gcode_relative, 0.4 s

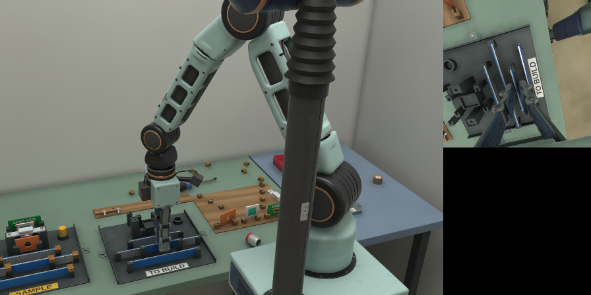R 329 237 54, 0 0 -100, -100 1 0, 13. Base. Camera -694 529 803, 83 -36 -43, -38 -92 3

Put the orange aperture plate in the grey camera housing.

G91 G1 X11.1 Y-25.2 Z29.4 A-0.1 B-0.1 C2.5 S27.1
